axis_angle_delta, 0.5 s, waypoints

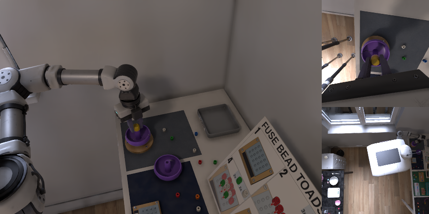R 603 207 89, 0 0 -100, 99 17 0, 25. Base. Camera 501 -424 764, 23 69 -68, 92 -38 -8

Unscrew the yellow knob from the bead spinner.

position: 0.1 -0.1 0.1; rotation: 0.00 0.00 1.00 64.7; gripper: 0.0
base: 0.0 0.0 0.0
